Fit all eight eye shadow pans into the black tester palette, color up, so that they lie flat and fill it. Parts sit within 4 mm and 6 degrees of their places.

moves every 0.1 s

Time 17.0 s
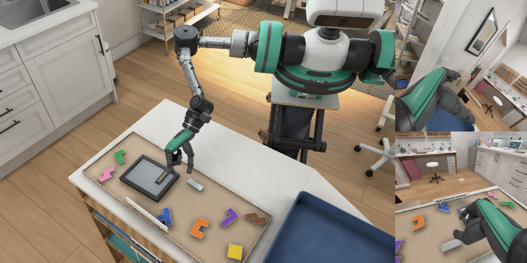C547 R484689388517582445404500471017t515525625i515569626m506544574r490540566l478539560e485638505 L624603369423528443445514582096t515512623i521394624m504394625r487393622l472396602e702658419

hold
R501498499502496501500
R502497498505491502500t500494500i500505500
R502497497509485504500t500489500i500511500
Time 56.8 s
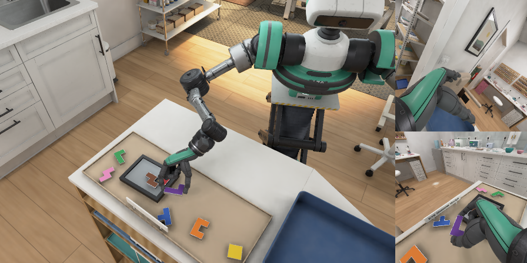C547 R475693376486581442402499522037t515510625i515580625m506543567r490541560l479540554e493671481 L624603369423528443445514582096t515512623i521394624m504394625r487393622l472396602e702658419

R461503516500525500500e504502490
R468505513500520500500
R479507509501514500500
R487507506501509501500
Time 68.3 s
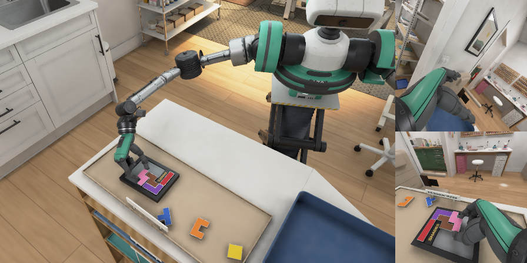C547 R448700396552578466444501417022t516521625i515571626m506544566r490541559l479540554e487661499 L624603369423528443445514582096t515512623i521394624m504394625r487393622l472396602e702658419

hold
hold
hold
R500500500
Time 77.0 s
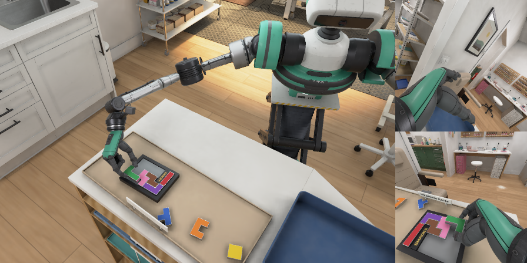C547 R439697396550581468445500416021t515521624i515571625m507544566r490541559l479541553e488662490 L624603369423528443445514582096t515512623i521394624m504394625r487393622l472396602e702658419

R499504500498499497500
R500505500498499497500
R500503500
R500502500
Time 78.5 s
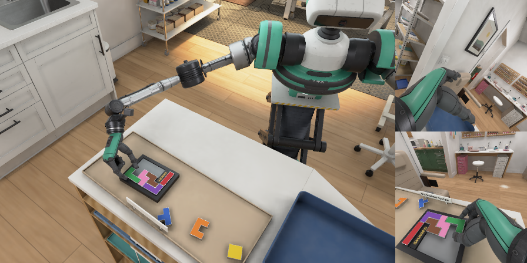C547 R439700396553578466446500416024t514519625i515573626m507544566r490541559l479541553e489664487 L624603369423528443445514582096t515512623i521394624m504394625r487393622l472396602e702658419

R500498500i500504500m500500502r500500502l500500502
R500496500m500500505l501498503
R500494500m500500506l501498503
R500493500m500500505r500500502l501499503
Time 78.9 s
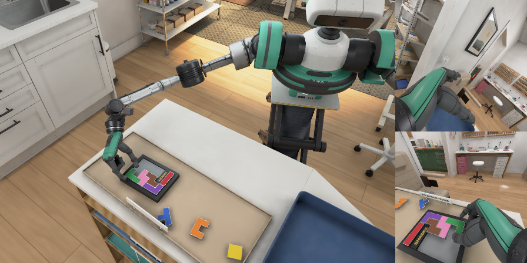C547 R438698396553578467446500416028t514517624i515577626m507543571r490541561l479539556e489663487 L624603369423528443445514582096t515512623i521394624m504394625r487393622l472396602e702658419

R500495500l500500502
Rr500500502l500500502
Rm500500501r500500502
Rr500500502l500500502
R501498500500501500500t500503500i500496500r500499502
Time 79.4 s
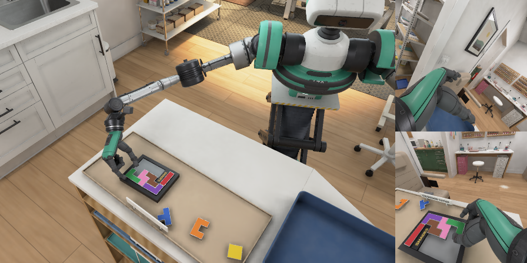C547 R438697396553578467446500416029t514517624i515577626m507543574r490541564l479539559e489663487 L624603369423528443445514582096t515512623i521394624m504394625r487393622l472396602e702658419

R505492496500503501500t500505500i500494500
R511487490501506502500t500505500i500494500e495493519
R521487481504513504500t500505500i500496500e494486526
R531491473506519506500t501502499i501496499
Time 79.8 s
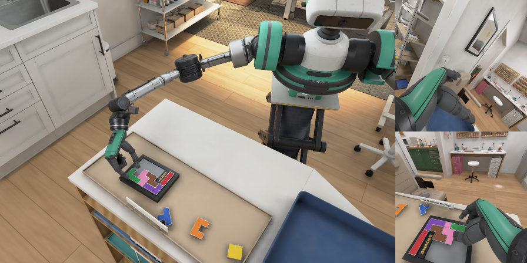C547 R443693392547581464438501422020t515522625i515571626m507543574r490540566l479539560e487660494 L624603369423528443445514582096t515512623i521394624m504394625r487393622l472396602e702658419

R539495467507522507500t501506499i501493499m500500498r500501498l500501498
R541499465507524506500t500501500i500498500m499500500r500500501l501500500
R540502462508526506500t500504500i500496500m500500499r500500499l500500499
R538505461509527506500t500499500i499503500m500500501r500500501l500500501
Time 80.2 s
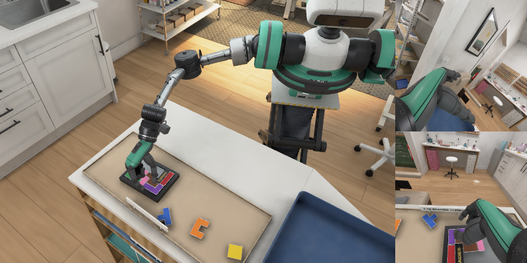C547 R456693379528588461418501442015t515525624i516567625m506543573r490540565l479539559e487659492 L624603369423528443444514582096t515512623i521394624m504394625r487393622l472396602e703658419

R534507464508525505500t500499500
R530510470507521504500
R521512480506515503500
R512511488504509501500
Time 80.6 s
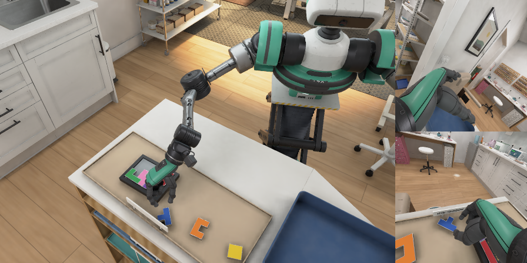C547 R470698365509593466403499474016t515525624i515569625m506543574r490540566l479539560e495668473 L624603369423528443444514582096t515512623i521394624m504394625r487393622l472396602e703658419

R505508495
R502505499
hold
hold
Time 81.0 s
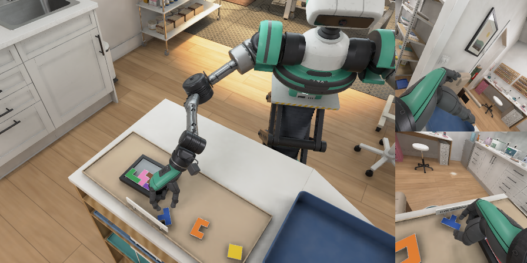C547 R471700364508594467403500477016t515525624i515569625m506543574r490540566l479539560e497669470 L624603369423528443445514582096t515512623i521394624m504394625r487393622l472396602e703658419

hold
R500500500
R499502501
R499504501
R500504501500500501500
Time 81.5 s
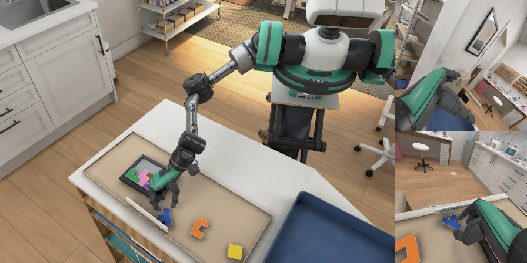C547 R471701364508594467403500477016t515525624i515569625m506543574r490540566l479539560e497669470 L624603369423528443445514582096t515512623i521394624m504394625r487393622l472396602e703658419

R500503500
R500503500
R500504500
R500505501
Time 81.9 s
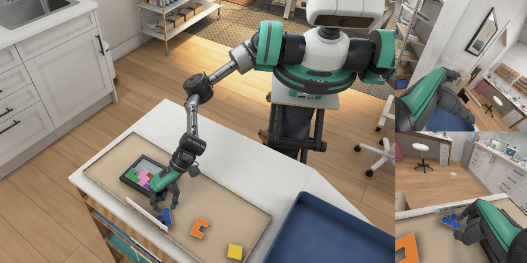C547 R471703364507594467403499477016t515525624i515569625m506543574r490540566l479539560e497670471 L624603369423528443445514582096t515512623i521394624m504394625r487393622l472396602e703658419

R500505501
R500504500
R500504500
R500503500
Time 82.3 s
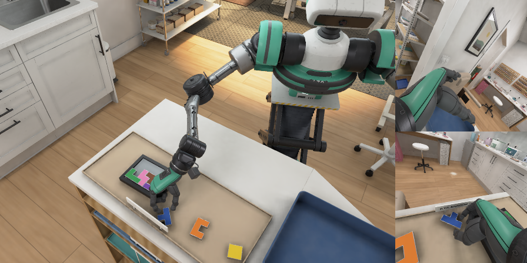C547 R471705364507594467403499477016t515525624i515569625m506543574r490540566l479539560e497670471 L624603369423528443445514582096t515512623i521394624m504394625r487393622l472396602e703658419

R500503500
R500500500
hold
Rt499499501
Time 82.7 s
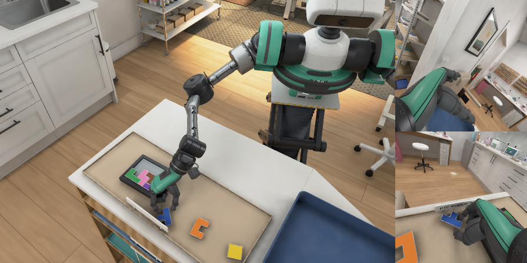C547 R471705364507594467403499477016t515525624i515569625m506543574r490540566l479539560e497671471 L624603369423528443445514582096t515512623i521394624m504394625r487393622l472396602e703658419

hold
hold
R500500500
Rt500506500i500496500
R500499500
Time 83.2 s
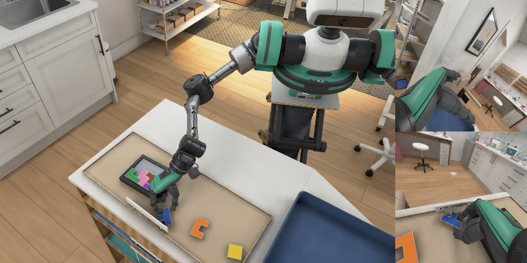C547 R471705364507594467403499477016t515525625i515568625m506543574r490540566l479539560e497670471 L624603369423528443445514582096t515512623i521394624m504394625r487393622l472396602e703658419

Rt500507499i500496500
Rt500506499i500496500
Rt500505500i500496500
Ri500496500
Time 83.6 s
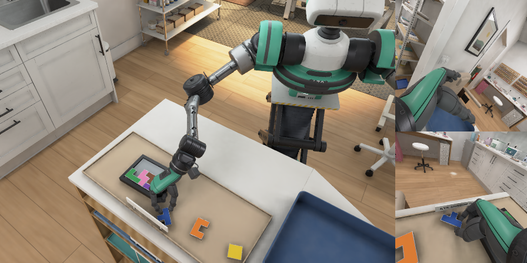C547 R471704364507594467403499477006t515532625i515564626m506543574r490540566l479539560e497670471 L624603369423528443445514582096t515512623i521394624m504394625r487393622l472396602e703658419

Rt500502499i500497499l500500499
Rt500504498i501495498m500500497r500500497l500500497
Rl501500497
Rt500507499i501493499m500500497r500500497
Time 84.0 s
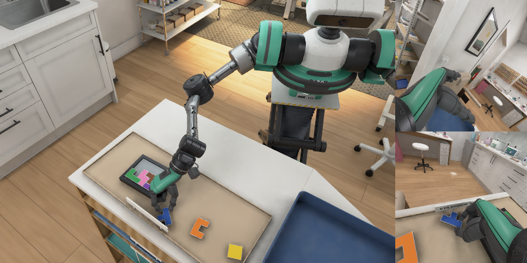C547 R471704364507594467403499477006t515532624i515563625m507544571r490540563l479539557e497670471 L624603369423528443445514582096t515512623i521394624m504394625r487393622l472396602e703658419

Rm500500497r500500497l501501498
Rm500500497l500500498
Rm500500497r500501498l500500498
R499496503500501500500
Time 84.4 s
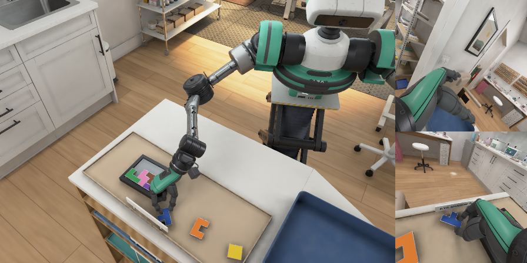C547 R471704364507594467403499477005t515533625i515563626m507544568r491540561l479540555e497670471 L624603369423528443445514582096t515512623i521394624m504394625r487393622l472396602e703658419

R496489508500503500500
R492483517500508500500t501507498m500500499r499501499l500501499
R486480529500515500500
R481481539501522500500
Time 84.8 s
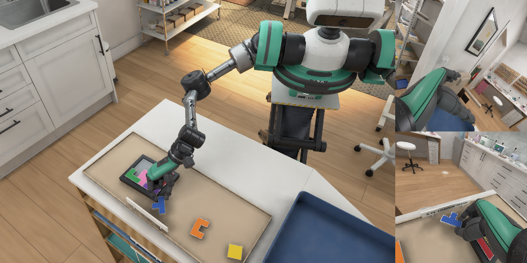C547 R466697373501594466400499493005t515533625i515563626m507544567r490542559l478541554e495669475 L624603369423528443445514582096t515512623i521394624m504394625r487393622l472396602e703658419

R477484546501527500500
R476489549500530500500
R475493550500531500500
R477497546501529500500e493492515
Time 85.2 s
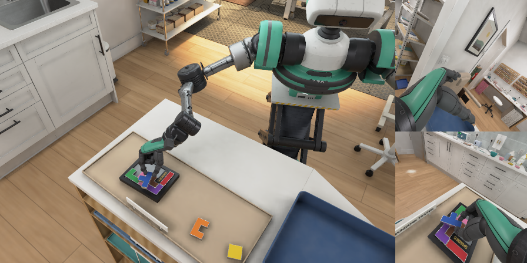C547 R456693393487594468406499534005t515533625i515563626m507544567r490542559l478541554e491666482 L624603369423528443445514582096t515512623i521394624m504394625r487393622l472396602e703658419

R480501539501524500500
R485505530501519500500
R490508520501513500500
R495508511501507500500
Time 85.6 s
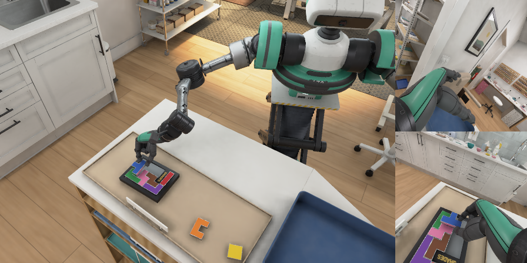C547 R450695404480594473417498556005t515533625i515563626m507544567r490542559l478541554e489664487 L624603369423528443445514582096t515512623i521394624m504394625r487393622l472396602e702658419

R498506505
R499503502
hold
hold
R501500500
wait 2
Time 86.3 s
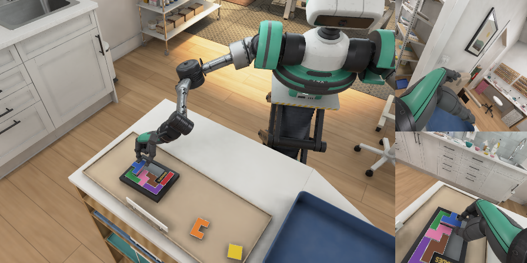C547 R450697405480594473418498557005t515533625i515563626m507544567r490542559l478541554e489664487 L624603369423528443445514582096t515512623i521394624m504394625r487393622l472396602e702658419

hold
R500500500499500500500
R501500500498500501500
R502500501497500502500
R502500501496499503500
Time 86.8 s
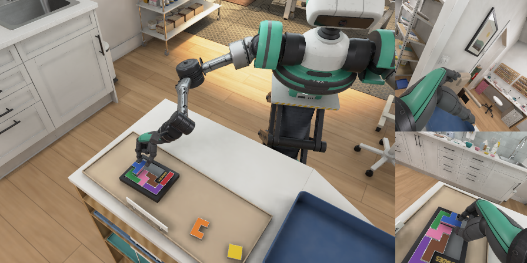C547 R450697405478593470418498557005t515533625i515563626m507544567r490542559l478541554e489664488 L624603369423528443445514582096t515512623i521394624m504394625r487393622l472396602e702658419

R501501501
R500503501498500501500
R500504500
R500505500
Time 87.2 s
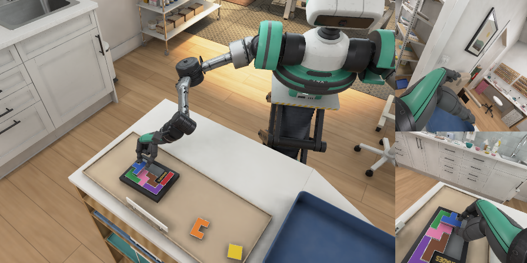C547 R450698405476592468417499556005t515533625i515563626m507544567r490542559l478541554e489664491 L624603369423528443445514582096t515512623i521394624m504394625r487393622l472396602e702658419

R500505500
R501505501
R501504501
R500503500
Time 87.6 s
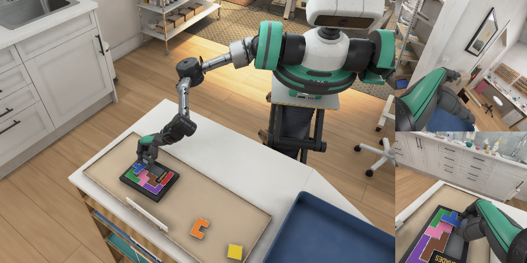C547 R451700405476592468417499556005t515533625i515563626m507544567r490542559l478541554e489664491 L624603369423528443445514582096t515512623i521394624m504394625r487393622l472396602e702658419

hold
R500501500
hold
hold
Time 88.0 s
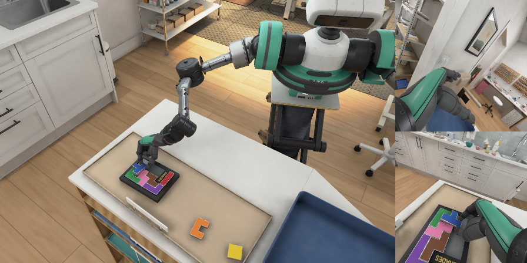C547 R451701405476592468417499556005t515533625i515563626m507544567r490542559l478541554e489665491 L624603369423528443445514582096t515512623i521394624m504394625r487393622l472396602e702658419

hold
R500498500
R500497500501500500500
R500498500503500498500
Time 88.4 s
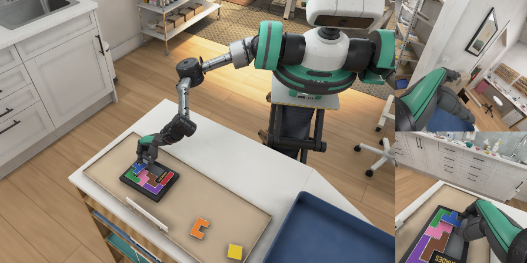C547 R451700405477592469417498556005t515533625i515563626m507544567r490542559l478541554e489665491 L624603369423528443445514582096t515512623i521394624m504394625r487393622l472396602e702658419

R499499499505500497500
R499499499506500496500
R499500499506500496500
R499501500506500496500
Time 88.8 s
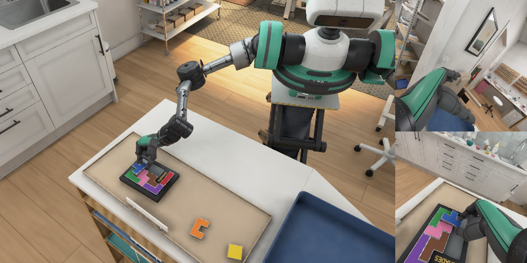C547 R450700405482596476417498556005t515533625i515563626m507544567r490542559l478541554e490666487 L624603369423528443445514582096t515512623i521394624m504394625r487393622l472396602e702658419

R499500499506500496500
R500500499506500496500
R500500499506500496500
R499500499506500496500
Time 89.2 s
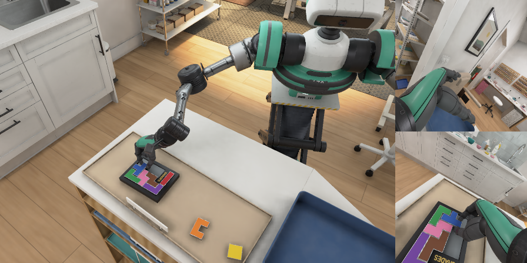C547 R450700405488598485417498556005t515533625i515563626m507544567r490542559l478541554e491666482 L624603369423528443445514582096t515512623i521394624m504394625r487393622l472396602e702658419

R499500499506500497500
R500500500504500498500
hold
hold
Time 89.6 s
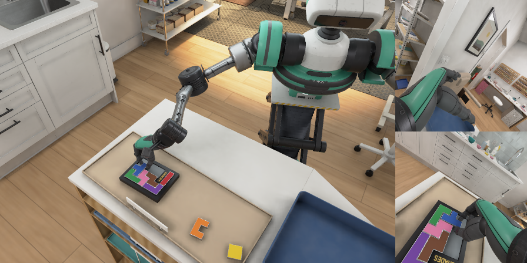C547 R450701405491599490417498556005t515533625i515563626m507544567r490542559l478541554e492666479 L624603369423528443445514582096t515512623i521394624m504394625r487393622l472396602e702658419

R500500500
hold
hold
hold
R500500500t501504499i500496499
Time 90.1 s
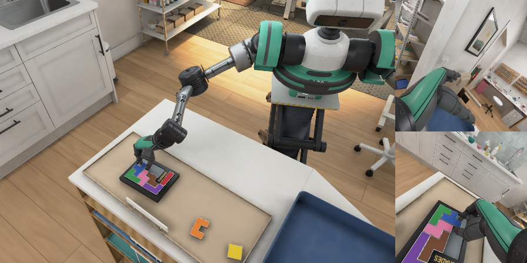C547 R450701405491599490417498556005t515533625i515563626m507544567r490542559l478541554e492666479 L624603369423528443445514582096t515512623i521394624m504394625r487393622l472396602e702658419

Rt500501500i500499500
Rt500499500i500501500
Rt500498500i500502500
Rt500498500i500502500
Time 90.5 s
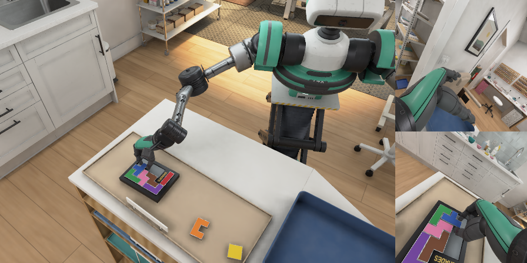C547 R450701405491599490417498556008t515531625i515564626m507544567r490542559l478541554e492666478 L624603369423528443445514582096t515512623i521394624m504394625r487393622l472396602e702658419

Rt500497500i500503500
Rt500496500m500500502r500500502l500500502
Rr500499504l500500503
Rm500500502r500499505
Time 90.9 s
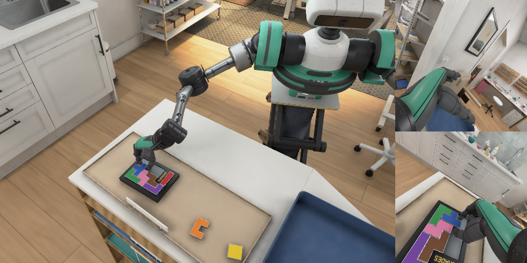C547 R450701405491599490417498556013t515527625i515567626m507544568r490541561l478541555e492666478 L624603369423528443445514582096t515512623i521394624m504394625r487393622l472396602e702658419

Ri500500499m500500502r500498503
R500496501t500494499i500506499m500500502r500500502l500500502
R501492499500499500500t500488500i500511500m500500502r500500502
R505487494499496500500t500484500i500516500m500500502
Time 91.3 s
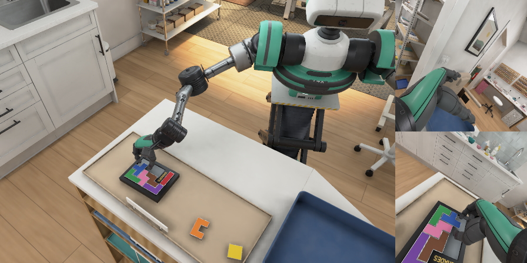C547 R450699405491599489417498555022t515521624i515573625m507543570r490540565l478541558e492666478 L624603369423528443445514582096t515512623i521394624m504394625r487393622l472396602e702658419

R511486488498492501500t500483500i500516500m499500504l501499501
R517488481496485502500
R522491476494479502500m500500502
R525493472492474502500l500499501e496497512
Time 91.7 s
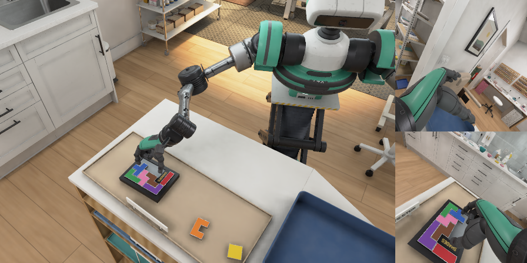C547 R457695397491598482407499538046t515505625i515589625m506543574r490540566l479540559e492666479 L624603369423528443445514582096t515512623i521394624m504394625r487393622l472396602e702658419

R526495470491471502500e495496513
R527497470491470501500
R527499470491470500500
R526499469491470499500
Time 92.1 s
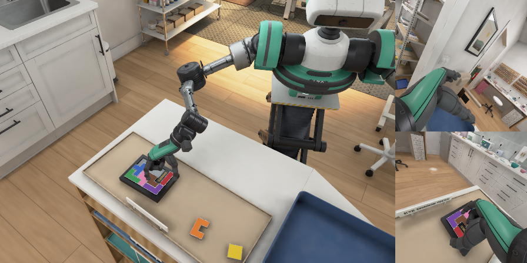C547 R468693384500595469400499496047t515504624i515589625m506543574r490540566l478539560e490665484 L624603369423528443445514582096t515512623i521394624m504394625r487393622l472396602e703658419

R525500469491470498500
R524501469491470497500
R524502469491470496500
R524503468492470496500
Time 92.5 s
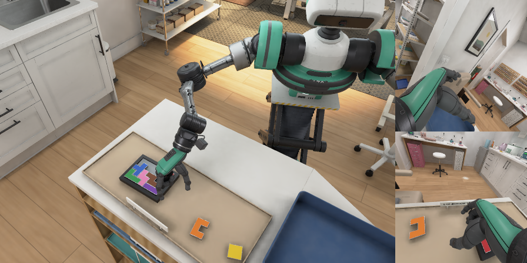C547 R480693370519590462411500454047t515504624i515589625m506543574r490540566l478539560e490666485 L624603369423528443445514582096t515512623i521394624m504394625r487393622l472396602e703658419

R523505467492470495500
R524506467493470494500
R523507468493472493500
R520508471495475494500
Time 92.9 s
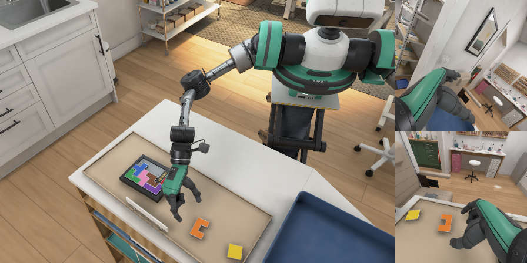C547 R489695359539585466434500425047t515504624i515589625m506543574r490540566l478539560e495670476 L624603369423528443445514582096t515512623i521394624m504394625r487393622l472396602e703658419

R517510476496480495500
R512510483497486496500
R508509490498492498500
R503506496
